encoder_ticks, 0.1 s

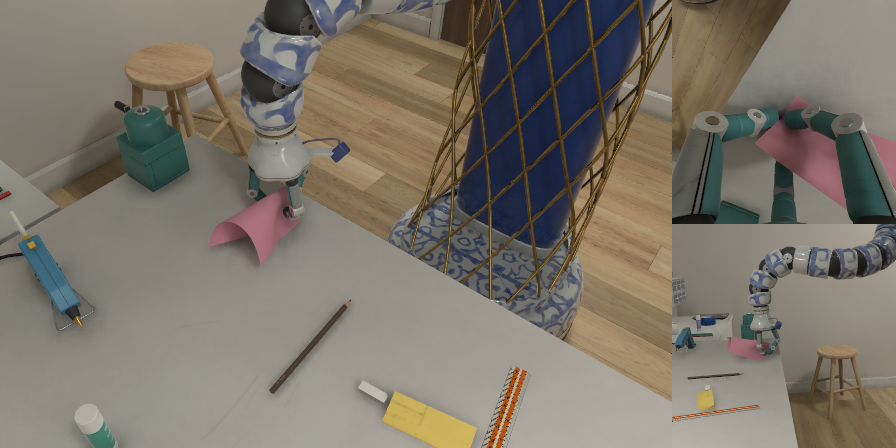R joints 23 5 -30 20 -60 -34 -23, 666 -111 15, -5 -1 -100, 99 14 -5, 7, tips 0 -15 142, 8 5 140, -9 5 140. Torso joints 664. Camera 1129 370 618, -56 -46 -69, -64 77 1
2306,2105,1706,2277,1370,1658,1791,7,0,-15,142,8,5,140,-9,5,140,664

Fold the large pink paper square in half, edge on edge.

2310,2106,1706,2275,1374,1658,1795,39,0,-26,146,25,15,147,-24,14,147,664
